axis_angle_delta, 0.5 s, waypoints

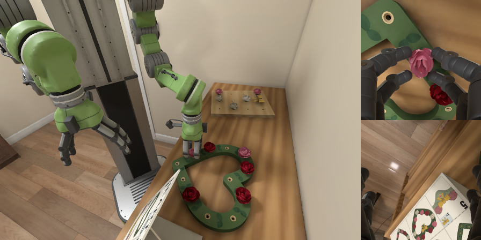R 387 -107 208, 0 0 -100, 31 95 0, 126, tips 18 -74 147, 18 74 147, -18 74 147, -18 -74 147. L 398 177 49, 0 0 -100, -75 66 0, 23, tips 18 20 145, 18 -19 145, -18 -19 146, -18 19 145. Base. Camera 773 -41 512, -73 34 -58, 48 87 -8

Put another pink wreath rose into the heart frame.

right position: 0.0 0.0 0.0
left position: 0.0 0.0 0.0; gripper: 4.0; thumb: 0.0 1.0 0.0; index: 0.0 -1.1 0.0; middle: 0.0 -1.2 0.0; ring: 0.0 1.1 0.0
